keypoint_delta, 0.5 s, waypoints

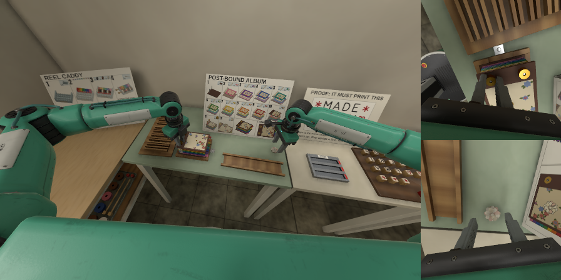R 326 540 413, 0 100 1, -9 -1 100, 52. L -141 511 414, 0 100 0, 57 0 82, 17. Camera 1392, 0 77 64, 100 0 0

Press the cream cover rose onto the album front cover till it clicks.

R500500500 L500500500493500483507500517
